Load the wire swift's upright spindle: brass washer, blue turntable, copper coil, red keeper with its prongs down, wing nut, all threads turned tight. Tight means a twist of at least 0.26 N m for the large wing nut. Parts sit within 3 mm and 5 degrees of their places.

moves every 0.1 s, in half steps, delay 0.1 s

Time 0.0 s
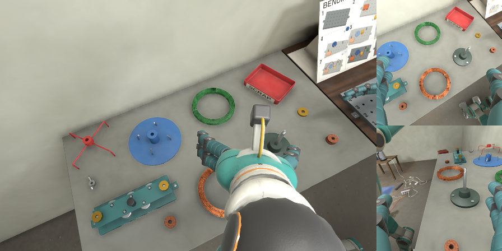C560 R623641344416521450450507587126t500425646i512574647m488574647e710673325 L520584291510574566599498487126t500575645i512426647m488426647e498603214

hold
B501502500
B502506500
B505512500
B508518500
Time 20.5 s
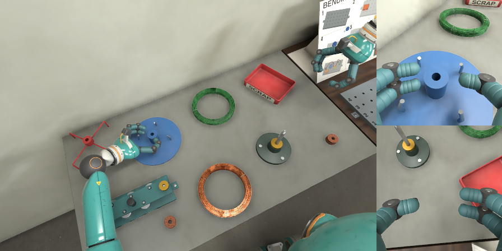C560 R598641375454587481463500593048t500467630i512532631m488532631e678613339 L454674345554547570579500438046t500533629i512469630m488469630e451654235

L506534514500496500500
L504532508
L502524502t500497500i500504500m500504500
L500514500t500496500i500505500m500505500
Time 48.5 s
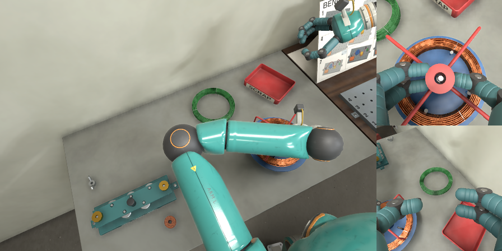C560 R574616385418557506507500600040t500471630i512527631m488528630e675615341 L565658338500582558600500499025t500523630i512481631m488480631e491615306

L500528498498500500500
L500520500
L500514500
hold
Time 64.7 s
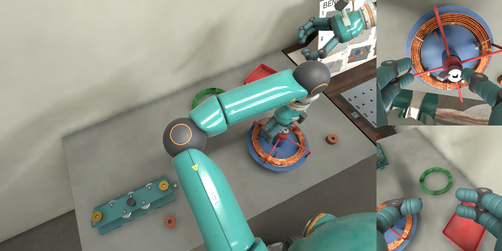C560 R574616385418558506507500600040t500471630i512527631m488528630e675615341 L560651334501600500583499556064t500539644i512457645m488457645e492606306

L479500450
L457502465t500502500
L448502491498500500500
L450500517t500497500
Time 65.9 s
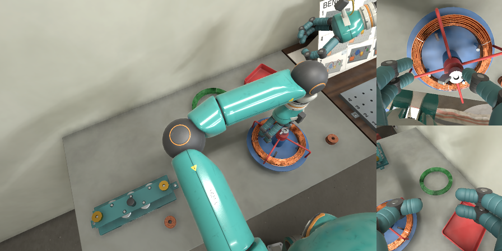C560 R574616385418558506507500600040t500471630i512527631m488528630e675615341 L560652335501600500583500556066t500540644i512457645m488457645e492607306

L489500446t500505500
L463500459e459494477
L448502485
L446502509
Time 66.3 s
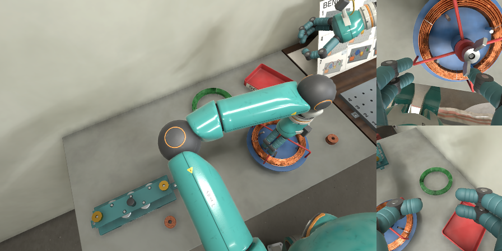C560 R574616385418557506507500600040t500471630i512527631m488528630e675615341 L558652325501600500583499556074t500548644i512457645m488457645e488607304

L461500535t500495500
L481500552t500494500
L509502554t500494500
L533502543
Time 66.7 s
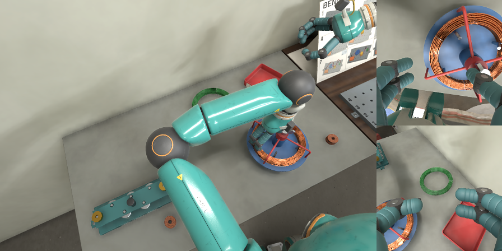C560 R574616385418557506507500600040t500471630i512527631m488528630e675615341 L551652331501600500583499555070t500544644i512457645m488457645e483608301

L548500519
L554500493t500502500
L541500467t500504500
L523500449t500505500
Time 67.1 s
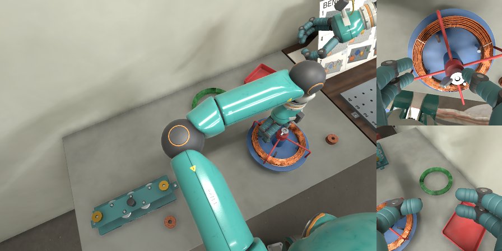C560 R574616385418558506507500600040t500471630i512527631m488528630e675615341 L559652335501600500583500556065t500539644i512457645m488457645e492608306

L497500446t500507500
L473502453t500506500
L451502477t500502500
L444500501
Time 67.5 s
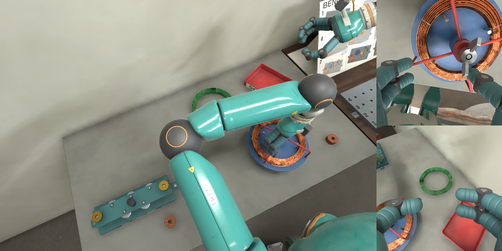C560 R574616385418557506507500600040t500471630i512527631m488528630e675615341 L559652326501600500583499556073t500547644i512457645m488457645e489607304

L455500529t500496500
L473502549t500494500
L499502554t500493500
L527500547
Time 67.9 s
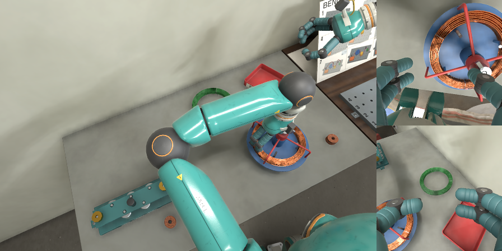C560 R574616385418557506507500600040t500471630i512527631m488528630e675615341 L551652330501600500583499555072t500546644i512457645m488457645e483609301

L547500527t500499501
L554500501t500501501
L545502473t500503501
L529500453t500504500e508488502
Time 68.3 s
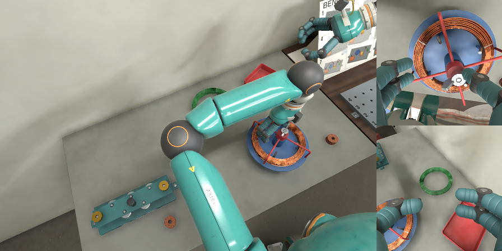C560 R574616385418558506507500600040t500471630i512527631m488528630e675615341 L558652336501600500583500556066t500540644i512457645m488457645e491608306

L503500446t500505500
L479500450t500505500
L465500469
L466500487t500499500i500504494m500504494
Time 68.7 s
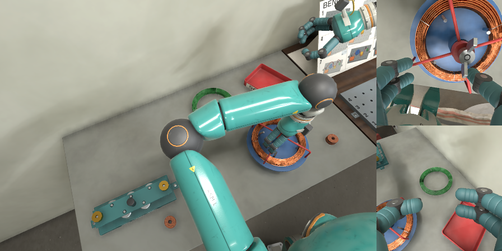C560 R574616385418557506507500600040t500471630i512527631m488528630e675616341 L560652326501600500583499556072t500547644i512457645m488457645e489607305

L480492494t500496500i500512485m500512485
L498484494500496500500i500512486m500511486
L508482500500478500500i500510491m500510491
L510486506500458500500t500494499i500498501m500498501
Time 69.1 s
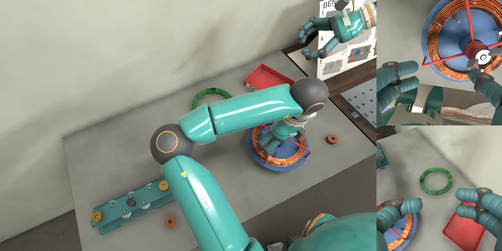C560 R574616385418557506507500600040t500471630i512527631m488528630e675616341 L556651324501600500582499557062t500548644i512468633m488468633e485606302

L512494514500434500500t500490495i500500499m500501500
L514498522500416500500t500486494i500503498m500503498
L517500524500406500500t500486494i500506496m500506496
L517500524500402500500t500490492i500507497m500507497
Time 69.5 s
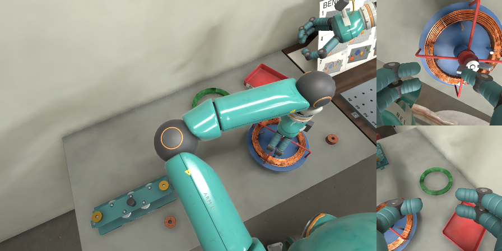C560 R574616385418557506507500600040t500471630i512527631m488528630e675616341 L559649326501600500549499587048t500536640i512471631m488471631e488603303

L517500524500400500500t500501492i500503501m500503501e520482506
L517500526500398500500t500502496i500499502m500499502e522480504
L515500526500402500500t500501497i500503501m500503500e520480504
L514502522500408500500t500495498i500501501m500500501
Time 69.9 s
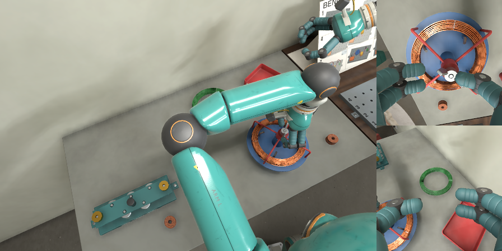C560 R574616385418557506507500600040t500471630i512527631m488528630e675615341 L562649332501600500477500597037t500530632i512475630m488475630e493600305

L512500518500422500500
L508498514500440500500t500497499m500499501
L504500508500466500500
hold
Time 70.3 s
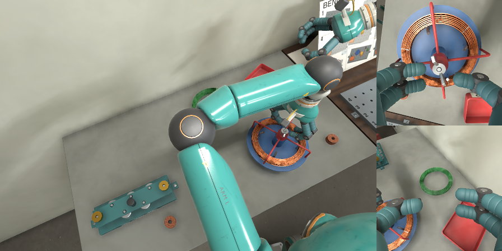C560 R574616385418557506507500600040t500471630i512527631m488528630e675615341 L565649336501600500428501569032t500526630i512476631m488476631e497597306

hold
hold
L502500502500492500500
L504500504500486500500
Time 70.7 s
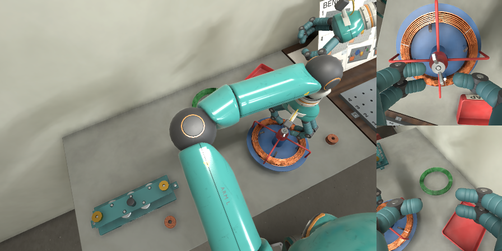C560 R574616385418557506507500600040t500471630i512527631m488528630e675615341 L565649336501600500424501565032t500525630i512476631m488476631e497597306

L502500502500490500500
hold
hold
hold
L500504502500492500500t500499499i500501499m500501499
